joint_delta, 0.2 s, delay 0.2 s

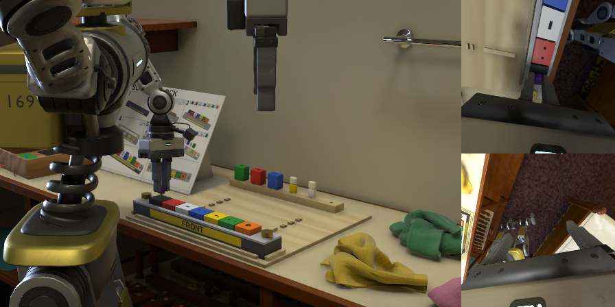R joints -3 115 32 113 -56 104 -145, 313 -345 1229, 0 0 -100, 0 -100 0, 110. L joints 42 121 -104 129 87 -31 -42, 100 431 871, -1 -16 -99, -68 -72 12, 16. Torso joints 473. Base. Camera 273 -1180 1361, 0 97 -24, 100 0 0

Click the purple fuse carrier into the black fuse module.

R499501500499500500499500 L531525440551272538677484 B500500500
